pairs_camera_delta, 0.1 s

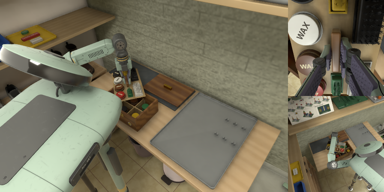R -101 -92 1128, 8 72 69, 98 -20 9, 13. Base. Camera 864, -8 -72 -69

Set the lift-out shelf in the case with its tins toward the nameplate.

position x=+1 y=+13 z=-18 rotation rx=-1.3 ry=-6.9 rz=-6.5 grip=-7 | base forward=+0 left=+0 turn_left=+0.0
